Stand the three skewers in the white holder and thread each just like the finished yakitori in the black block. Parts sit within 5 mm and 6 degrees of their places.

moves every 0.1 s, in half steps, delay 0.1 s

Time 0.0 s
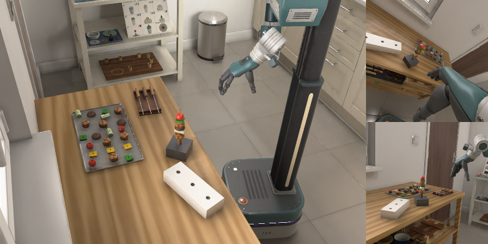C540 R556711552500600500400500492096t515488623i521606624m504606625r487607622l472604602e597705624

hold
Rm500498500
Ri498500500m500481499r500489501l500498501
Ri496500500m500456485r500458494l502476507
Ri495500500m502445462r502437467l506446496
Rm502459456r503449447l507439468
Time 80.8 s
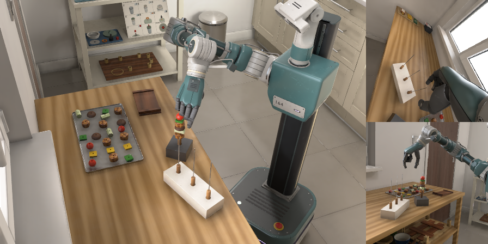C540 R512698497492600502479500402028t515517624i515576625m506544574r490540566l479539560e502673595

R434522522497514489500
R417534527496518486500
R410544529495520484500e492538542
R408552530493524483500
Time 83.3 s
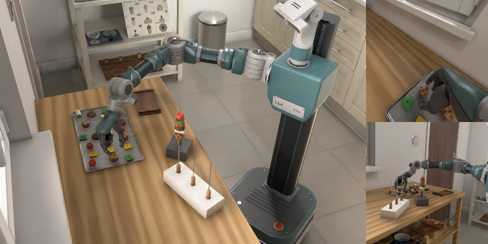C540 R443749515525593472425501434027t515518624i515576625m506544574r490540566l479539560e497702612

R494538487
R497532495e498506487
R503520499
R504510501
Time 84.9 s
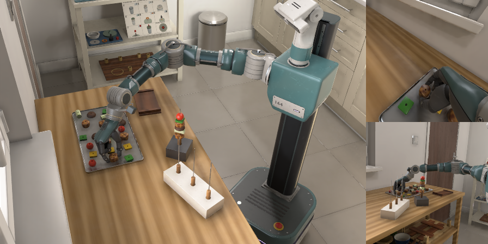C540 R442757513525593472424500435020t515522624i515570626m506544574r490540566l479539560e497704609

Rt500504500i501494500
Rt500503499i500497499
Rt501506499i501494498m500500497r500500497l500500497
hold
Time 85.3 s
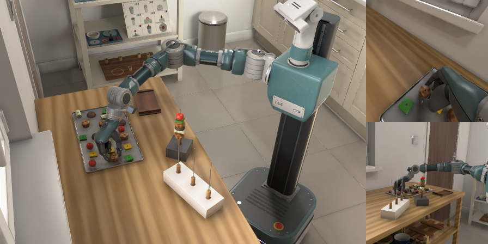C540 R442757513525593472424500435018t515523624i515567626m506544574r490540566l479539560e497704609

R502496501t501508499i501492499m500500497r500500497
R502490501m500500497r500500497l501501498
R504480499m500500497l501501498
R512464496499504502500m500500497r500500497l500501498
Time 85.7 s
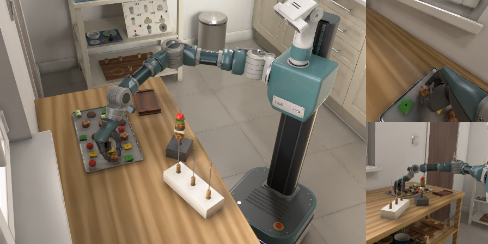C540 R441756513525593472424500435016t515524625i515567626m507544570r490540562l479540556e497704609

R520450490501508503500
R536438480502516501500i501493498m500500497r500501498l500500498
R551428473502522501500
R565424465503528503500e503460497
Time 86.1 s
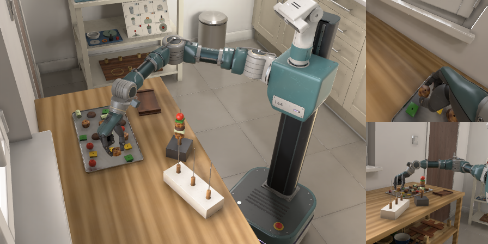C540 R447745510522593470420500441016t515524625i515566626m507544566r490540559l478540554e497700610

R572422461503530503500e503456486
R578422456504532501500m500501500r500501499l500501499
R578422456502532501500
R578420456502534501500
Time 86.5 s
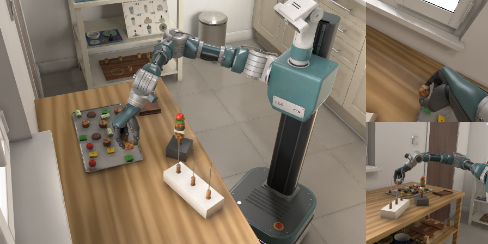C540 R461730502515594469409501459017t515524625i515566626m507544565r490541558l478541553e498692608

R577420458502534501500
R578422456503532499500e510442438
R578422456503532499500
R578422456504532499500
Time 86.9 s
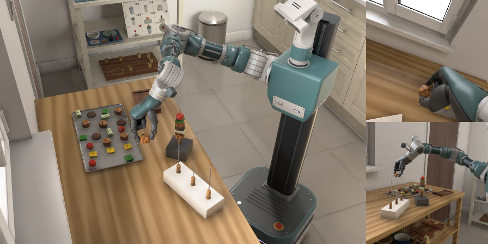C540 R477714493509594468402502481017t515524625i515567626m507545565r490542558l478541552e499682597

R580424457504532499500
R582434456502530501500e535442421
R586448457500528500500e539446422
R592468457497528501500e540458425
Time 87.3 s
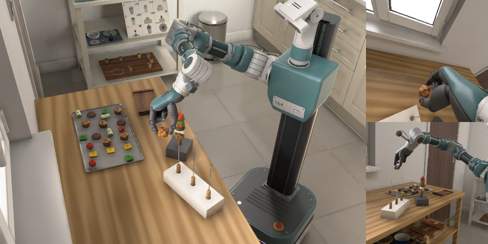C540 R493700484502595469400503503017t515524625i515567626m507545565r490542558l478541552e505669581

R599486457495526503500e540468425
R605500457494524504500e542476424
R605508457494522506500e545482422
R600514460494520504500e552480427
